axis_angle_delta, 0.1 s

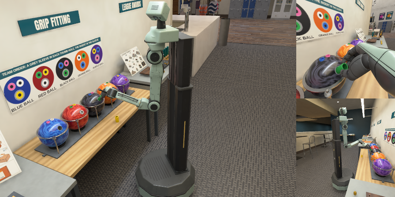R 476 -330 218, 50 -48 -72, -46 -85 25, 22, tips 19 36 148, 31 76 149, 8 77 150, -13 52 67. Base. Camera 552 1426 1100, -24 -85 -48, -96 29 -4

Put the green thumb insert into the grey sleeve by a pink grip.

position: 0.2 -0.1 -0.2; gripper: 0.7; thumb: 0.1 1.2 -0.3; index: -0.1 -0.5 -0.1; middle: 0.0 -0.6 -0.2; ring: 0.0 0.0 0.0
base: 0.0 0.0 0.0
